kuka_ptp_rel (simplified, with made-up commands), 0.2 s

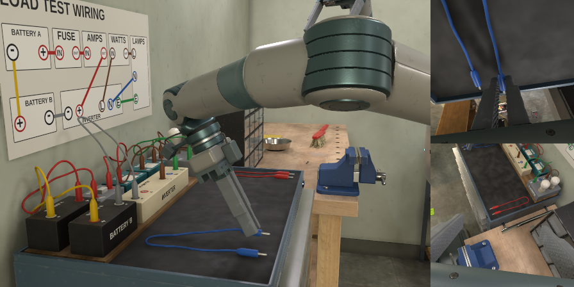R joints 117 66 -46 108 -49 105 -171, 391 -314 428, 33 55 -77, 86 -51 0, 128. L joints 114 51 -120 97 -59 99 39, 499 366 36, -47 1 -88, -2 -100 0, 11. Torso joints 677. Base. Camera 362 1097 344, 26 -94 -20, -96 -27 -1

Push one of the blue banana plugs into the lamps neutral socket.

R: PTP_REL {A1 -0.05, A2 0.04, A3 0.00, A4 0.03, A5 0.00, A6 -0.03, A7 -0.04}
L: PTP_REL {A1 2.35, A2 -2.16, A3 1.50, A4 5.23, A5 -1.26, A6 -4.25, A7 3.19}
L: GRIP(0.3)
